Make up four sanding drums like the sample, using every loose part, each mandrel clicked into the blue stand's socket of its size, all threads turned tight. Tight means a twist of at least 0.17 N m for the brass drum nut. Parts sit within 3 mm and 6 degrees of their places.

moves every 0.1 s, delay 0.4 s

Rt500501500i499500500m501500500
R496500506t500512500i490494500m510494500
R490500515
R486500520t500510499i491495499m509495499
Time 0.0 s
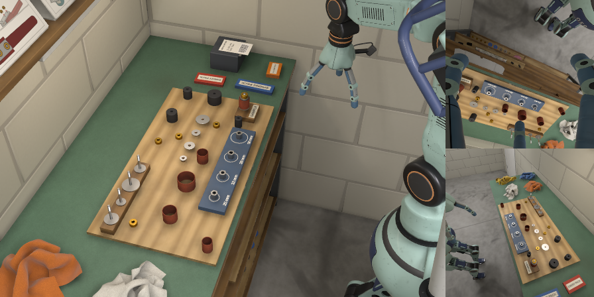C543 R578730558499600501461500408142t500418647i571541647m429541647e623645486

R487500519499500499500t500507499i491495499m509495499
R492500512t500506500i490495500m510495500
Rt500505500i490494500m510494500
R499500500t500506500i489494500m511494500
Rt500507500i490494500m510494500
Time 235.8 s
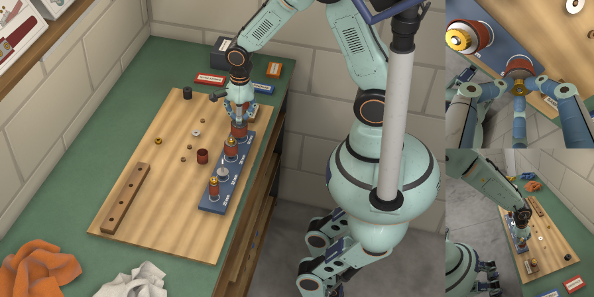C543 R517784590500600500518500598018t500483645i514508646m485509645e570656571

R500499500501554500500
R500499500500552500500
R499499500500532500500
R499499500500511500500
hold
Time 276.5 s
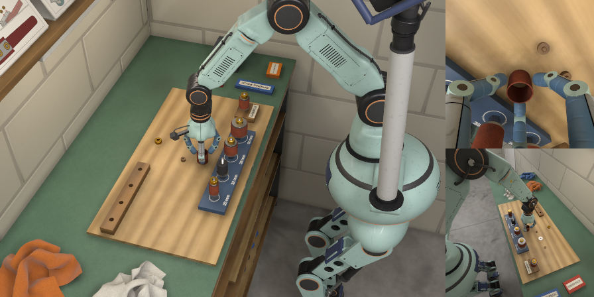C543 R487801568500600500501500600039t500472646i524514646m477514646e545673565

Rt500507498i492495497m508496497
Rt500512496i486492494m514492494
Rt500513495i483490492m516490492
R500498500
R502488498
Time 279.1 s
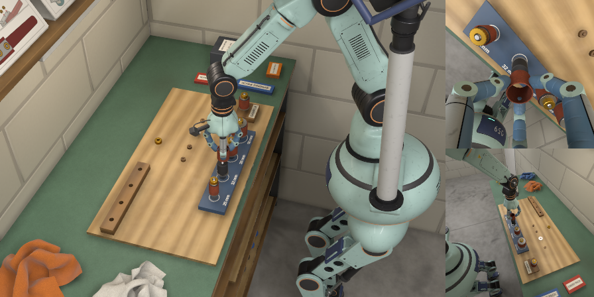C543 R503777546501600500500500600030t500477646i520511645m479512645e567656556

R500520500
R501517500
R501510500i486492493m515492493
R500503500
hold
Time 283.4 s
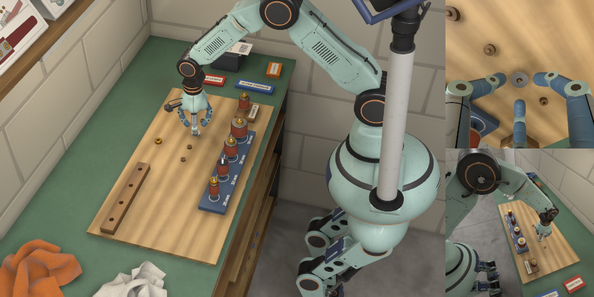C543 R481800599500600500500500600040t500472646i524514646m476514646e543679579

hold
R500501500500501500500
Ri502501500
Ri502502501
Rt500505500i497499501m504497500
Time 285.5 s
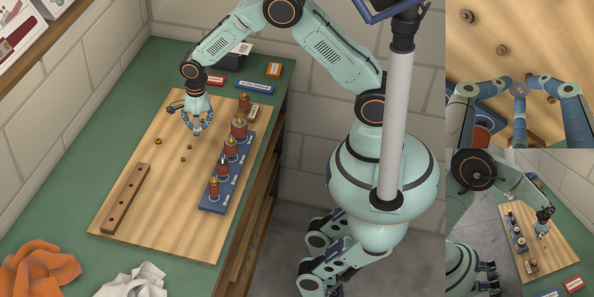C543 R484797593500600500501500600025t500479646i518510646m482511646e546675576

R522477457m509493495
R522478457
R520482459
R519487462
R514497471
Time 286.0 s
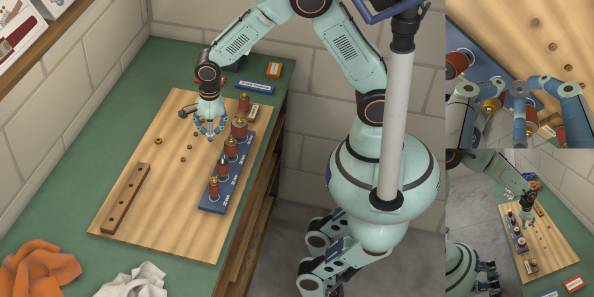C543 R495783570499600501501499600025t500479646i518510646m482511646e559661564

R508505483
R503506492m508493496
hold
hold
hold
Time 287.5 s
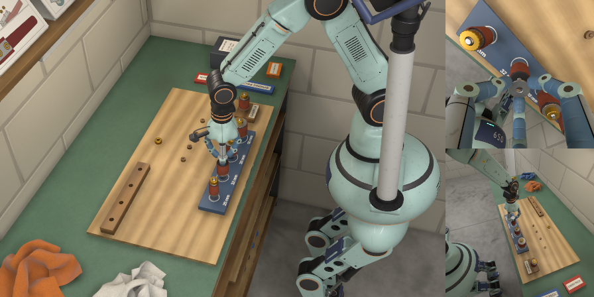C543 R503783546500600500501500600025t500479646i517510645m482510646e563658556

hold
Rt500506498i495497498m507495497
Rt500502499i498499499m502498499
Rt500499500i501501500m499501500
Rt500497500i503502500m497502500
Rt500495500i504502500m496502500
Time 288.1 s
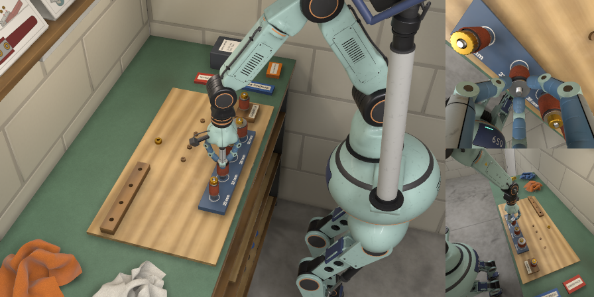C543 R503786546500600500501500600025t500479646i518509646m482510646e561660555

Rt500494500i506504500m494503500
Ri505503501m496503501
hold
hold
hold
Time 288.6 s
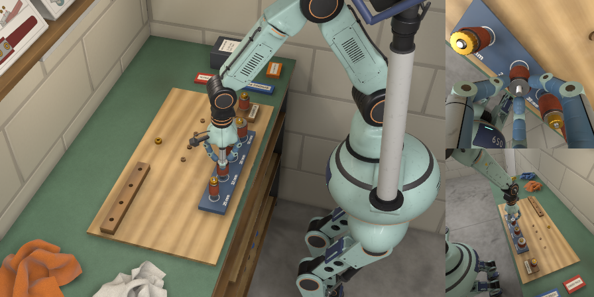C543 R503787546500600500501500600032t500475646i520511646m479511646e561660555

R500498500500499500500
R500488501500497500500
R496479503500492500500
R483482514500476500500
R470491525500460500500
R464501530499451500500
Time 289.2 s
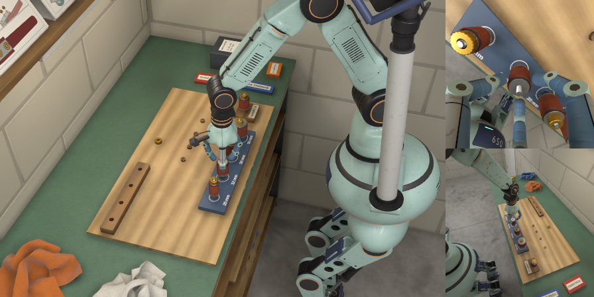C543 R503786546500600500500500600041t500471646i525514646m475514647e561660555

R465507529499448500500
R469510526500448500500
R471511524500447500500
R472511523500447501500
R472511524500446501500
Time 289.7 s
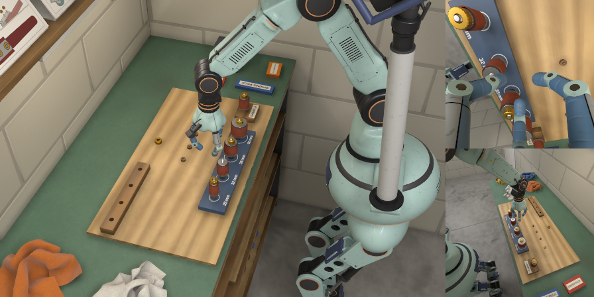C543 R492780555500600499448501586041t500471646i525514646m475514647e559661559

R471511524500446501500
R471512524500447500500
R470513525500447500500
R469512525500449501500
R469512526500451501500
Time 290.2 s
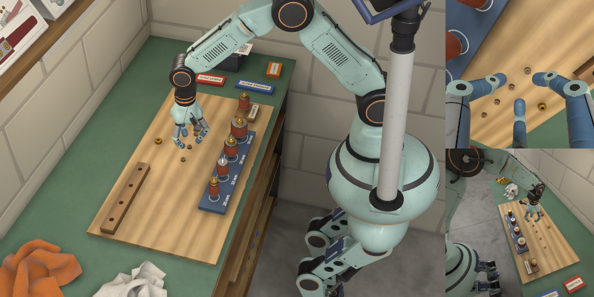C543 R476786569500600500400500502041t500471646i525514646m475514647e546672564

R470513526500456500500
R475511521500468500500
R482507515500479501500
R491503508500489501500
hold
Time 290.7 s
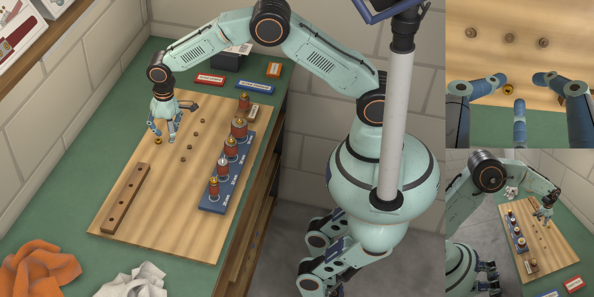C543 R459792583501600500442500418041t500471646i525514646m475514647e534687571

hold
hold
hold
hold
R500509500t500501500i498499499m503499499
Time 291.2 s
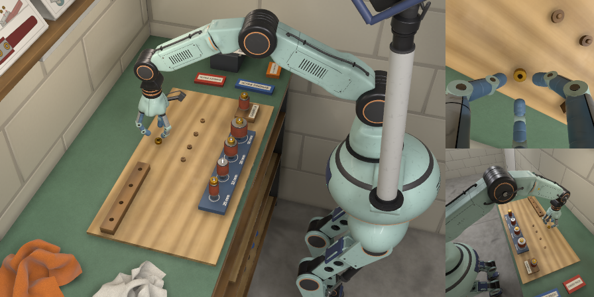C543 R451795590501600500474500403041t500471646i525514646m475514647e529698574

R500517500t500504499i494497498m507496498
R500520500t500501500i499500500m502499500
R500517500t500503499i495498499m504497499
R500513500t500500501i500500501m500500501
R500509500t500503500i496498499m505497499
R500504500t500499500i500500501m499500500
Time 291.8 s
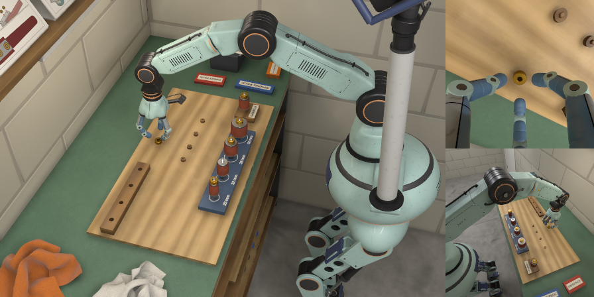C543 R451799590500600500474500403037t500472646i523513646m478513646e528699574

Rt500500501i502501501m497502501
Rt500499501
Rm497502501
Rt500505500i496498500m503498500
hold
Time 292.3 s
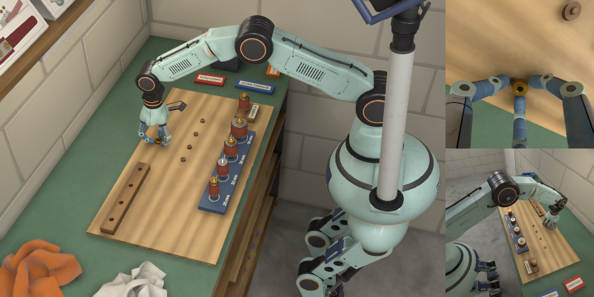C543 R451805590500600500474500403030t500475646i520511645m482510646e527703575

Rt500506500m504498500
Rt500505500i496497500m504498500
Rt500503499i496497499m504498499
Rt500509496i488493495m511494495
R501499499t500514493i483490490m517490490
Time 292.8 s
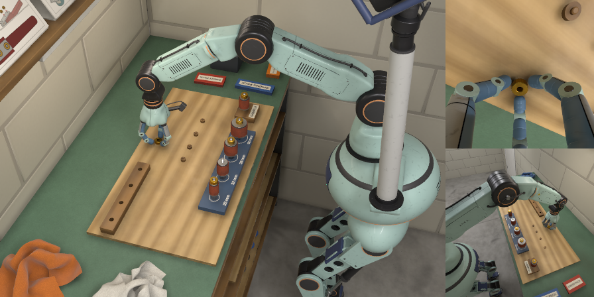C543 R451805590500600500474500403027t500478647i519511646m481511646e527702575

R505491496500496500500t500512495i486492492m514492492
R511482490500490500500i486492492
R521477481500481500500t500511495i485492492m515492492
R531476473500473500500
R536478468499468500500i486492493m514492493
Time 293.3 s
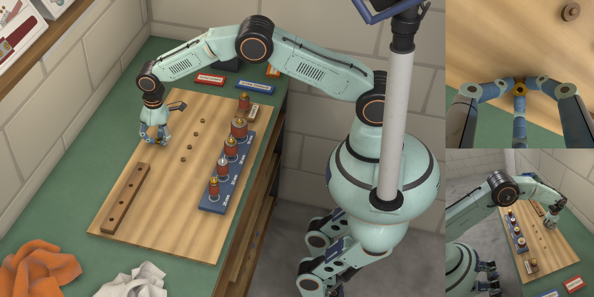C543 R452805589500600500475500403018t500483646i515508646m485509645e527702575

R538479466499464499500t500510495i486493493
R538481467500461499500
R538482467500459499500m513493493
R537482467499460499500i487493493
R537482467499460499500t500509496
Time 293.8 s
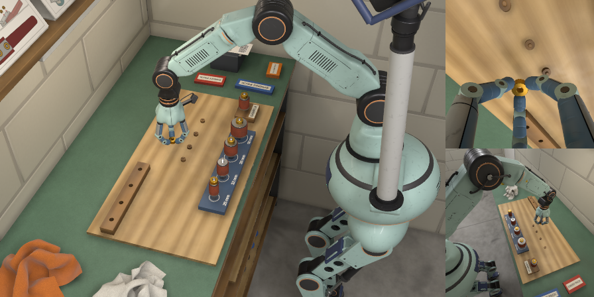C543 R466793576499600500521500402018t500483646i515508646m485509646e537683569

R538482467499460499500
R538482467500463499500
R536483468500468499500
R532484471499474499500
R525488478499481499500
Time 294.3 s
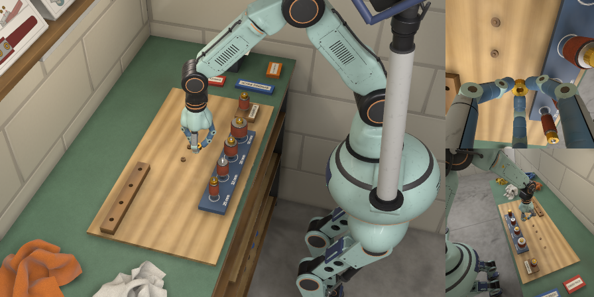C543 R487783558499600500583501444018t500483646i515509646m485509646e552666560

R516492486500489499500
R508496493500495499500
hold
hold
hold
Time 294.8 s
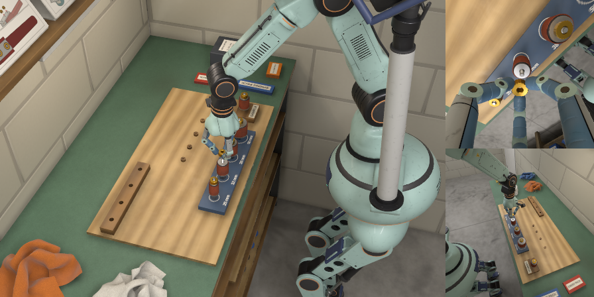C543 R504775543499600500599501490018t500483646i515509646m485509646e568656555

R496505506499499500500
R494510512500497500500
R495512510
R498511504500499500500
R500510501
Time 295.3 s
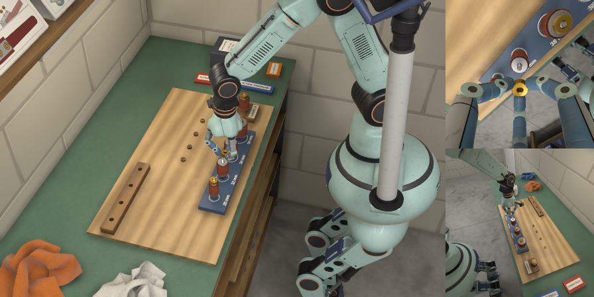C543 R505775542500600500600500492018t500483646i515509646m485509646e570655555

R500509500
R500509500
R500509500
hold
R500502500
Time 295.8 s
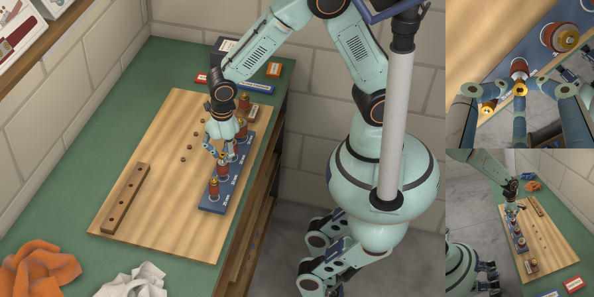C543 R503781546500600500600500495018t500483646i515509646m485509646e565657556

hold
hold
R500500500500523500500
R500501500500546500500
R500501500500555500500
R500500500501555500500
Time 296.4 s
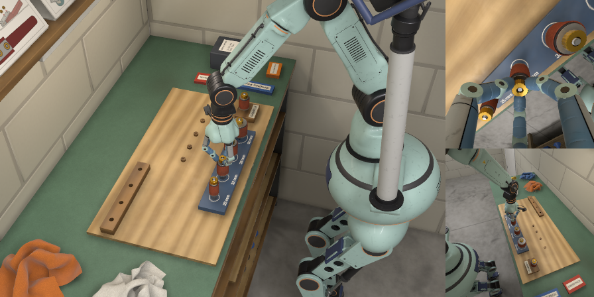C543 R503784546500600500600500495018t500483646i515509646m485509646e563659556

R500501500501556500500
R500501500500555500500
R500500500500555500500
R500500500501555500500
R500501500501555500500
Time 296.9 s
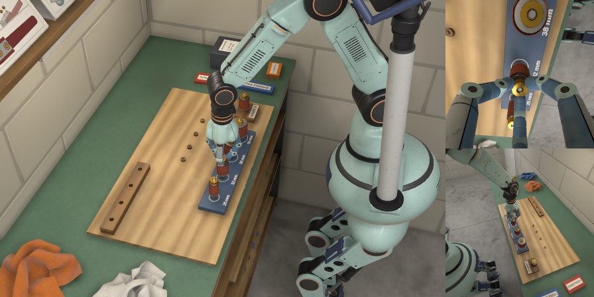C543 R503784546500600500569500428018t500483646i515508646m485509646e563659556

R500501500500554500500i486493492m512491493
R500500500500555500500
R499500500500555500500
R499501500501555501500
R500501500501556501500t500510495i485493492m514492493
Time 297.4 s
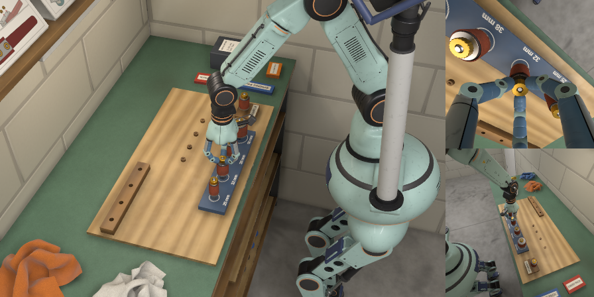C543 R503784546500600500473500404018t500483646i515508646m485509646e563659555

R500500500500555500500
R500500501500555500500t500511495i484493492m514492492
R500501500500555500500m515491492
R500500500500555500500
R500500500501556500500m514491492
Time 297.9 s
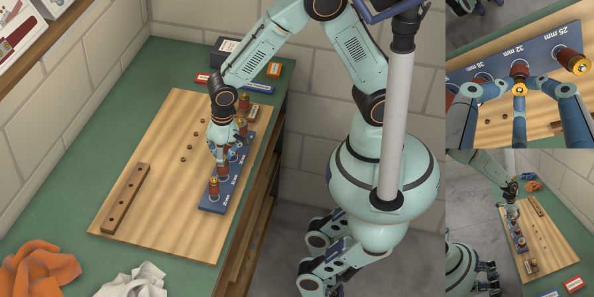C543 R503784546499600501403500475018t500483646i515508645m485508645e563659555

R500501500501555500500
R500501500501556501500
R500500500501556501500
R500500500500554500500
R500501500500555500500
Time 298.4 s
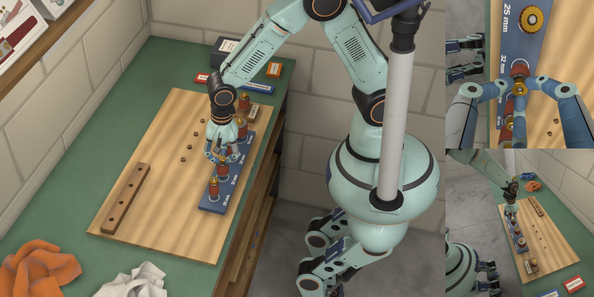C543 R503784546500600500429500571018t500483646i515508646m485508646e563659555

R500501500501555500500i485493492m514492492
R500500500501556500500
R500500500501554501500
R500501500501551501500
R500501500500533500500
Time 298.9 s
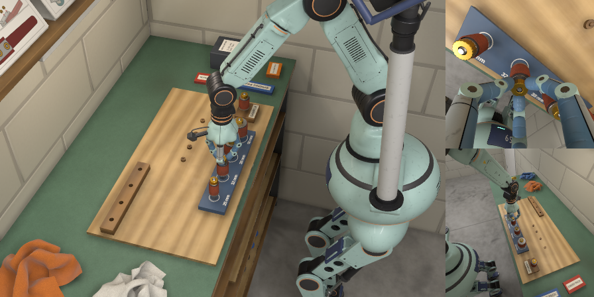C543 R503784546500600500525500597018t500483646i515508646m485508646e563659555

hold
R500500500500502500500
hold
hold
Rt500508497i489495495m511494495
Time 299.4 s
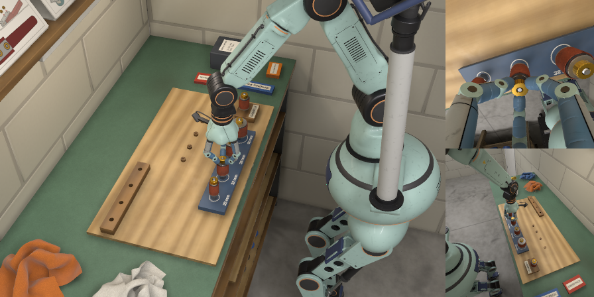C543 R503784546500600500592500540018t500483646i515508646m485508646e563659555

Rt500503499i496498498m504498498
Rt500499500i501500500m499500500
Rt500497500i503501500m497501500
Rt500495500i504502500m496502500
Rt500494500i505504500m495503500
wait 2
R500500500500496500500
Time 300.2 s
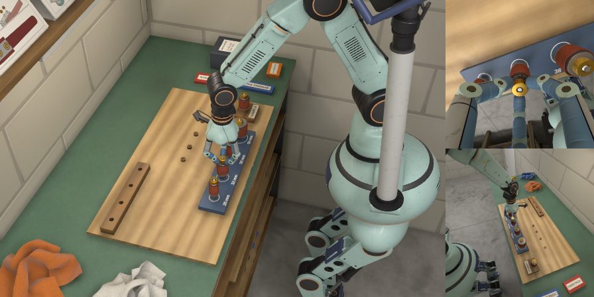C543 R503784546500600500592500538022t500481646i517509646m483509646e563659555

R500500500500477500500
R500500500500456500500
R500500500499447499500
R500500500499445499500
R499500500500445500500
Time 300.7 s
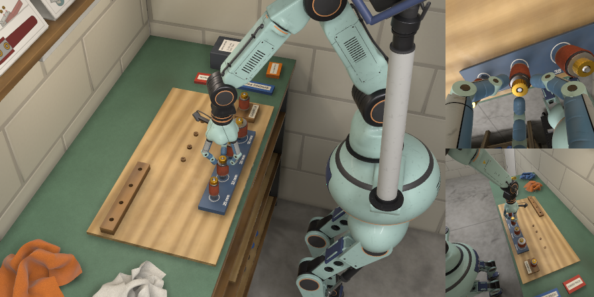C543 R503784546500600500591500540034t500475646i522513646m478512646e563659555

R500500500500444500500
R500500500499445500500
R500500500499446500500
R500500500499445500500
R500500500499446500500
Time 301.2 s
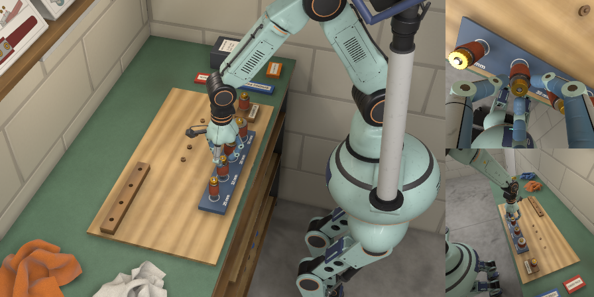C543 R503784546500600500521500598034t500475646i522513646m478512646e562659555

R500500500500444500500
R500500500500445500500
R500500500500445499500
R500500500500445499500
R500500500499446500500
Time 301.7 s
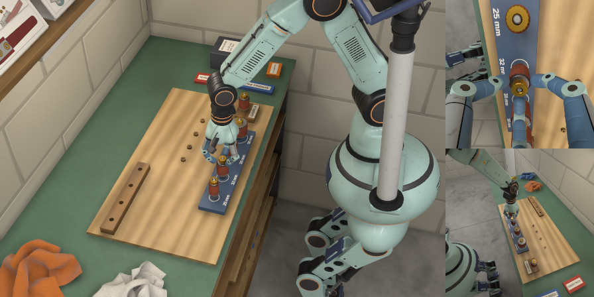C543 R503784546500600500427500568034t500475646i522513646m478512646e563659555

R500500500499446500500
R500499500500446500500
R500499500500446500500
R500500500500446499500
R500500500500446499500
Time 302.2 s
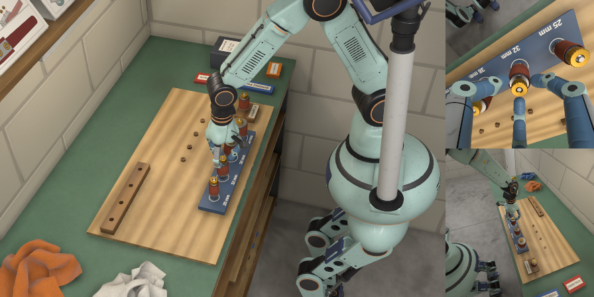C543 R503784546500600500404500471034t500475646i522513646m478512646e563659555

R500500500499445500500
R500500500499445500500
R500500500500445500500
R500500500500446500500
R500500500499445500500
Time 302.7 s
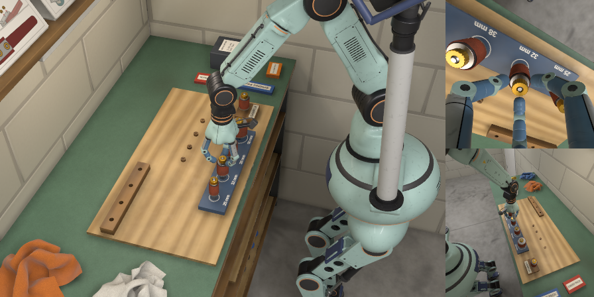C543 R503784546500600500476500403034t500475646i522513646m478512646e563659555

R500500500499448500500
R500500500500468500500
hold
R500500500500498500500
hold
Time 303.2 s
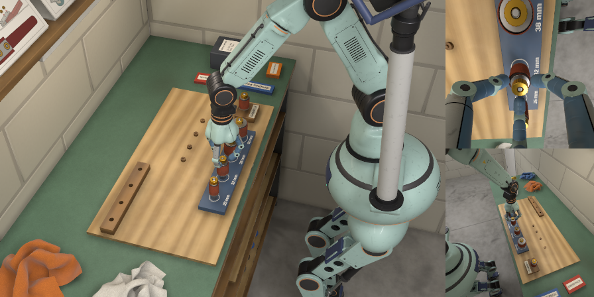C543 R503784546500600500571500430034t500475646i522513646m478512646e563659556

hold
Rt500504500i497498500m504499500
hold
Rt500504500m503498500
Rt500504500i497498500m503498500
